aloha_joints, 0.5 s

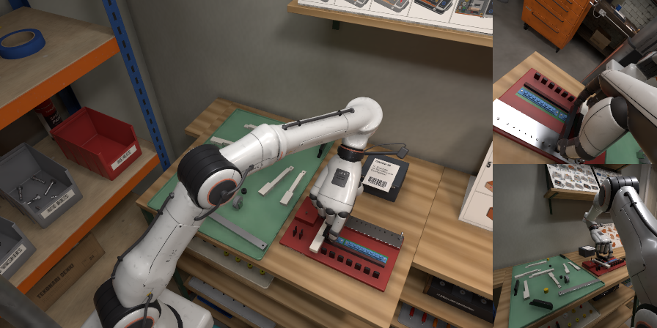R joints 29 38 66 -65 135 105, 516 -334 952, 5 -1 -100, -100 7 -5, 55, tips 22 15 177, 21 117 178, 9 64 89, -14 61 80, -31 60 73. Torso joints 443. Base. Camera -86 -450 1801, 58 38 -71, 47 -88 -9
[0.504, 0.671, 1.155, -1.131, 2.349, 1.833, 0.40, 0.022, 0.015, 0.177, 0.021, 0.117, 0.178, 0.009, 0.064, 0.089, -0.014, 0.061, 0.080, -0.031, 0.060, 0.073, 0.443, 0.000, 0.000, 0.000]

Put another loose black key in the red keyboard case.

[0.502, 0.671, 1.180, -1.098, 2.299, 1.878, 0.29, 0.022, 0.025, 0.176, 0.022, 0.107, 0.177, 0.009, 0.064, 0.089, -0.014, 0.062, 0.079, -0.031, 0.060, 0.073, 0.443, 0.000, 0.000, 0.000]
